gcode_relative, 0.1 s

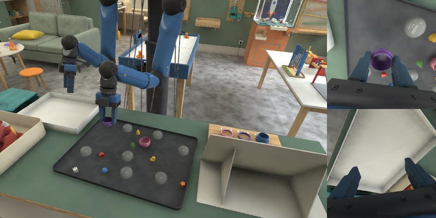R 478 -146 134, 31 5 -95, 39 90 18, 94. L 510 165 87, 20 5 -98, -34 94 -2, 45. Base. Camera 994 745 625, -71 -44 -55, -55 84 4

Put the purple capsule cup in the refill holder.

T2 G91 G1 X-11.7 Y19.6 Z4.8 A0.0 B-0.5 C0.0 S34.9
